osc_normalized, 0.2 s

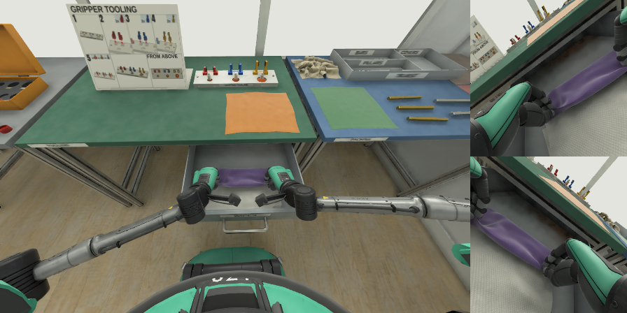R 399 -147 701, 17 8 -98, 98 4 17, 0, tips 14 44 123, 21 54 126, 4 53 125, -13 48 122, -28 50 109. L 405 52 704, 17 -9 -98, -98 6 -18, 0, tips 15 -45 124, 21 -59 126, 4 -56 124, -12 -53 121, -28 -55 109. Base. Head -3 46. Camera 149 -4 1248, 57 -3 -82, -5 -100 1

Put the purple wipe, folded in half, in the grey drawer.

[-0.011, 0.001, -0.020, 0.000, 0.000, 0.000, 1.00, 0.000, 0.000, 0.000, 0.000, 0.000, 0.000, 0.000, 0.000, 0.000, 0.000, 0.000, 0.000, 0.000, 0.000, 0.000, -0.010, 0.002, -0.020, 0.003, 0.010, 0.000, 0.99, 0.000, 0.000, 0.000, 0.000, 0.000, 0.000, 0.000, 0.000, 0.000, 0.000, 0.000, 0.000, 0.000, 0.000, 0.000, 0.000, 0.000, 0.000, 0.000, 0.000]
